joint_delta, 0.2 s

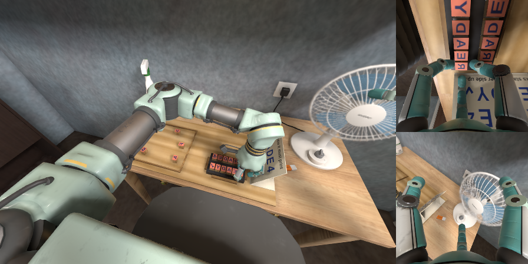R joints 49 73 -1 135 -124 90 -77, 448 -315 388, 84 36 -41, 33 -93 -15, 142, tips 0 -82 147, 71 41 147, -71 41 147. L joints 86 4 -94 102 -128 104 96, 396 -70 49, 0 0 -100, 87 50 0, 33, tips 0 25 147, 22 -13 147, -20 -12 146. Torso joints 271. Base. Head 16 47. Camera 102 20 547, 66 19 -73, 28 -96 0

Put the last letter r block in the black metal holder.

R502500499500500501501500 L521530510537501506502501t500500501i500500500m499499501 B500500500
